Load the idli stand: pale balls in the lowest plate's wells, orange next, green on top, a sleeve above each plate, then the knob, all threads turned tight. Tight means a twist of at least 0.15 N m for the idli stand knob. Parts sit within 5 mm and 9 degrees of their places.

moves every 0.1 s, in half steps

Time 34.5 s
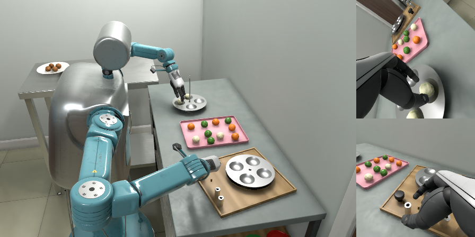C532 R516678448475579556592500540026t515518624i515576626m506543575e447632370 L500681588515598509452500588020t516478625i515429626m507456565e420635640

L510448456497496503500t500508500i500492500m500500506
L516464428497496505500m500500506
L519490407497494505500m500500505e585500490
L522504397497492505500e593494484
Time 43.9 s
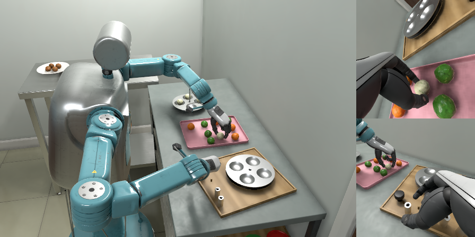C532 R516678448475579556592500540026t515518624i515576626m506543575e447632370 L543691518512598513425500566017t515478624i515435626m507456574e490641594

hold
Lt501492499i501507498m500500497
Lm500500497
L500500500m500500497
L498486501
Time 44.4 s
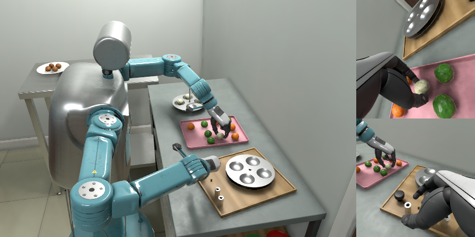C532 R516678448475579556592500540026t515518624i515576626m506543575e447632370 L543691518511598513425500566016t515477624i515435625m507456569e490641594

L497468503m500500497
L491446518t500495499i500504499m500500497e494466521
L480436539t500496499m500500498e481460544
L467450568m500500501e466470566
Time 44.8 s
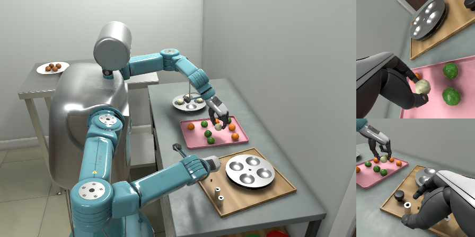C532 R516678448475579556592500540026t515518624i515576626m506543575e447632370 L540680524512598513425500566016t515477624i515436625m507456566e488636599

L457472587e450486582
L452490596e437496590
L453494598
L453494598t501494499i501505499
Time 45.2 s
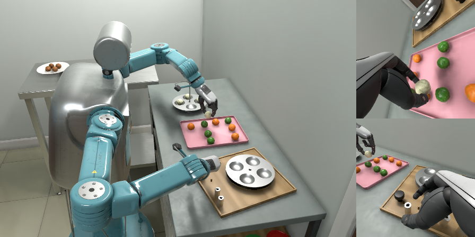C532 R516677448475579556592500540026t515518624i515576626m506543575e447632370 L532678541512598513425500566016t515477624i515435625m507456567e476634616

L453494598
L452496599t501493499i501506499m500500499
L450496597m500500498
L452500596t500493499
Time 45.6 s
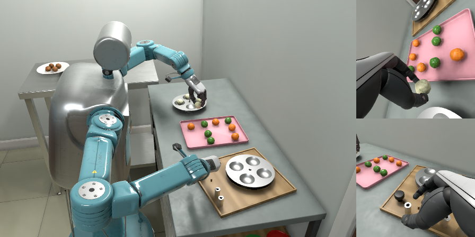C532 R516678448475579556592500540026t515518624i515576626m506543575e447632370 L522676562512598513425500566015t515476624i515435626m507456566e457635631

L456508592i501507498m500499498
L466530572t500494499i501506499
L478548546t500496499i500504499m500500501
L489548522
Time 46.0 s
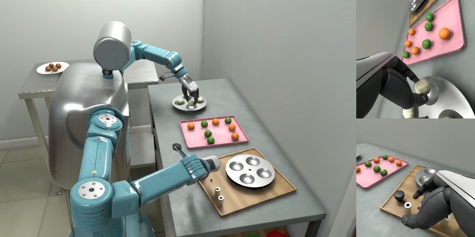C532 R516678448475579556592500540026t515518624i515576626m506543575e447632370 L514682577512598513425500566016t515476624i515435626m507455565e440637638

L496536508m500501502
L500520500m499500502
hold
hold
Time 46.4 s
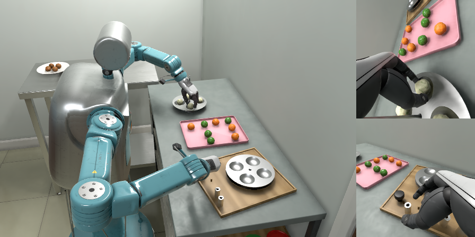C532 R516678448475579556592500540026t515518624i515576626m506543575e447632370 L514687578511598513425500566016t515476624i515435626m506456567e439638638

hold
R508510519t500505500i500495500 L500498500t500498500i500502500
R516522536 L500496500t501500500i500501500
R517534533i500495500 L500494500t500501500i500499500e500490500
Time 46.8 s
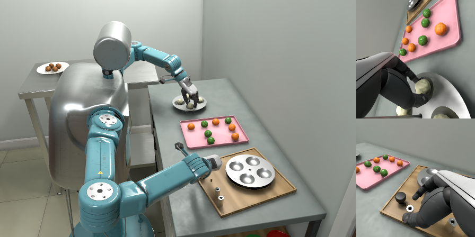C532 R517680452475579556592500540021t515522624i515572626m506543575e451634371 L514687578511598513425500566017t515477624i515434626m506456567e439638638

R511540520t500504500i500494500 L500490500t500502500i500499500
R504538507 L500478500t500503500i500498500
R500534503t500504500i500494500 L497466503498500501500t500504500i500494500m500500502
R500520500t500504500i500494500 L484446508496494501500t500501500
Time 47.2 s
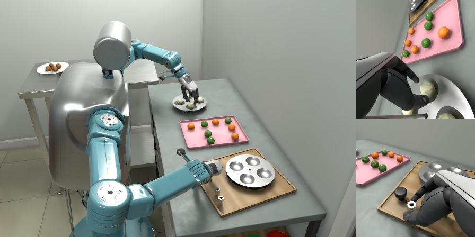C532 R519687455475579556592500540014t516526624i515566626m506543575e455635372 L514682578511599513425500566021t515479624i515431626m506456568e439636638

Rt500504500i500494500 L466432515493484501500t500499500m500500502
Rt499504500i500494500 L446438523490476503500m500500502
R500500500t499504500i500494500 L433452529487468506500m500500502
Rt500504500i501493500 L431464536484466505500m500500502
